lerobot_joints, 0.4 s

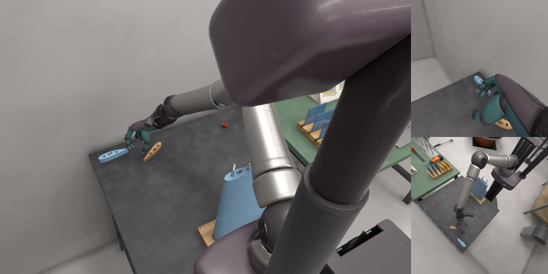R joints 19 76 32 64 17 29 -54, 689 107 125, -19 30 -94, 85 53 -1, 35, tips 15 22 124, 23 72 125, 6 72 125, -10 40 66, -21 39 60. Torso joints 778. Base. Camera -148 334 1041, 60 -37 -71, -48 -87 4
{"j1.pos": 19.3, "j2.pos": 76.0, "j3.pos": 31.9, "j4.pos": 64.0, "j5.pos": 16.9, "j6.pos": 28.7, "j7.pos": -53.5, "grip.pos": 37, "thumb_x.pos": 14.7, "thumb_y.pos": 21.7, "thumb_z.pos": 123.9, "index_x.pos": 23.5, "index_y.pos": 72.2, "index_z.pos": 125.3, "middle_x.pos": 6.4, "middle_y.pos": 72.0, "middle_z.pos": 124.9, "ring_x.pos": -9.7, "ring_y.pos": 40.2, "ring_z.pos": 65.9, "little_x.pos": -21.5, "little_y.pos": 39.3, "little_z.pos": 59.5, "t1.pos": 777.6, "forward.pos": 0.0, "left.pos": 0.0, "turn_left.pos": 0.0}

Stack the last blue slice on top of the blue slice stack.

{"j1.pos": 0.9, "j2.pos": 82.1, "j3.pos": 13.9, "j4.pos": 53.2, "j5.pos": 29.0, "j6.pos": 8.7, "j7.pos": -23.9, "grip.pos": 37, "thumb_x.pos": 14.8, "thumb_y.pos": 21.7, "thumb_z.pos": 123.9, "index_x.pos": 23.5, "index_y.pos": 72.1, "index_z.pos": 125.2, "middle_x.pos": 6.4, "middle_y.pos": 71.9, "middle_z.pos": 124.8, "ring_x.pos": -9.7, "ring_y.pos": 40.2, "ring_z.pos": 66.0, "little_x.pos": -21.4, "little_y.pos": 39.3, "little_z.pos": 58.9, "t1.pos": 777.6, "forward.pos": 0.2, "left.pos": -0.1, "turn_left.pos": 0.0}
